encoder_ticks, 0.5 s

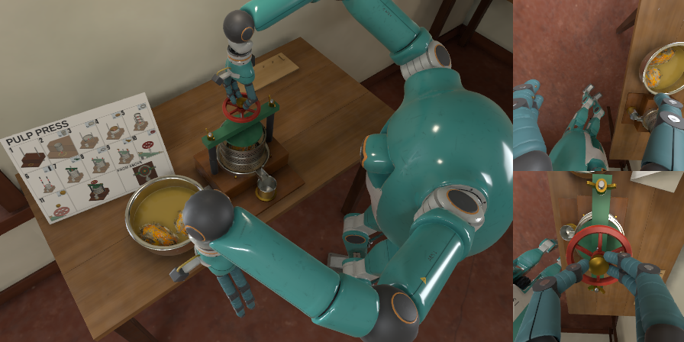R joints 137 46 -111 75 130 -82 84, 538 -102 336, -1 1 -100, 77 -64 -1, 21, tips 0 -21 145, 12 15 146, -12 18 146. L joints 116 83 -77 77 -74 108 -23, 497 405 392, 0 0 -100, 71 -70 0, 126, tips 0 88 137, 12 -87 139, -12 -87 139. Torso joints 456. Base. Camera 404 642 1104, 6 -56 -83, -99 -14 2
3604,2575,780,2898,3532,1121,3009,21,0,-21,145,12,15,146,-12,18,146,3364,2995,1166,2925,1208,3276,1789,126,0,88,137,12,-87,139,-12,-87,139,456,0,0,2048

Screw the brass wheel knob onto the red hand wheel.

3660,2554,680,2903,3606,1172,3682,5,0,-7,140,12,10,144,-12,8,143,3374,2997,1156,2925,1212,3273,1787,126,0,87,138,12,-86,139,-12,-86,138,455,0,0,2048
